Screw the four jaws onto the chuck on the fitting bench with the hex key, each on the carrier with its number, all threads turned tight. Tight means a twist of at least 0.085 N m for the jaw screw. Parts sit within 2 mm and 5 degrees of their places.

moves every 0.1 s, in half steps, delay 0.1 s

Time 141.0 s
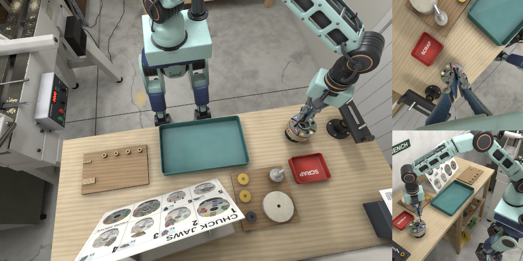C567 R585660334501600500424501565004e515560378

R500500502500610500500
R500498502500600500500
R500492502500554502500
R500484502500498502500
R498486500502444500500
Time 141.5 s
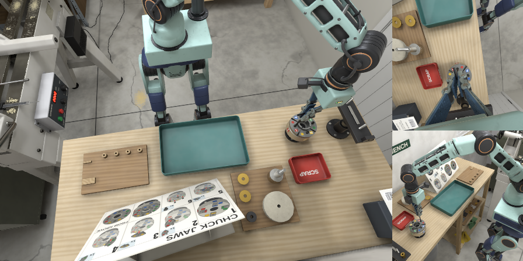C567 R585659334500600500479500598004e518559382

R500496498502408500500
R500500498500394500500
R500500498500390500500
R500500500500388500500e481506473
R500502500502390502500
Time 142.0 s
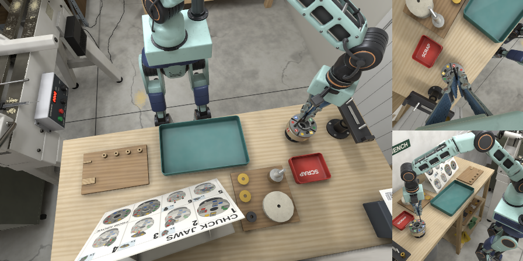C567 R585658334500600500411500545004e515559378

R500500500502390502500
R500500500500390500500
R500500498500390500500
R500500500500390500500
R500500500502390502500
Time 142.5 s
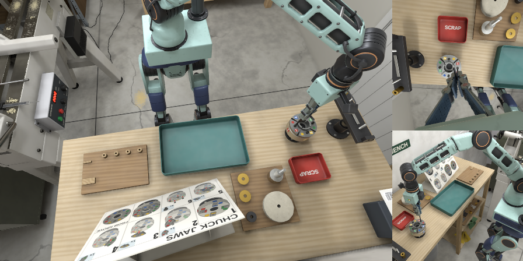C567 R585658334500600500417500445004e511561372

R500500500500392502500
R500500498500392500500e483512472
R500500500500390500500
R500502500502388500500
R500502500500390502500
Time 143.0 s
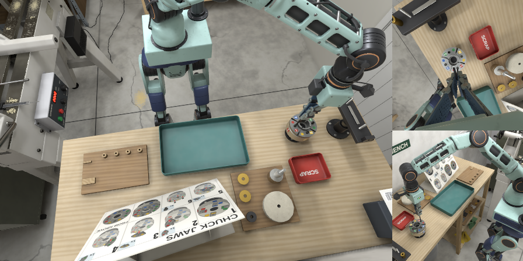C567 R585658334500600500506500400004e507564365

R500500500500390500500
R500500500500390500500
R500500500500388500500
R500502500500398502500e490522475
R500504500500438502500
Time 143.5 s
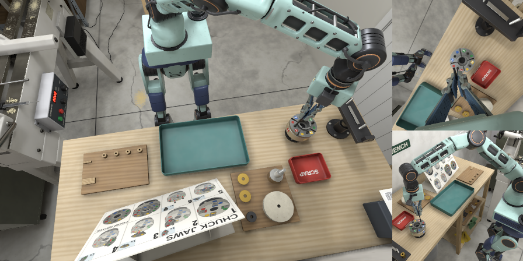C567 R585658334500600500589500455004e504568360

R500508500502478500500
R500510502
R500510500500500500500
R500508500
hold
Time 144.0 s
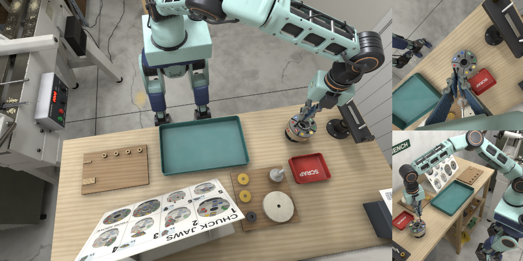C567 R585660334500600500596500472004e503571357

hold
R500504502500546500500
R500502502500594500500
R500502502500612500500
R500502502500612500500
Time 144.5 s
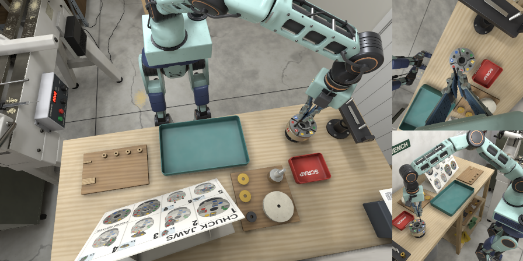C567 R585660334500600500567500426004e505568361

R500502502500610500500
R500502502500610500500
R500502502500608500500
R500502500500610500500e513492518
R500502500500610500500
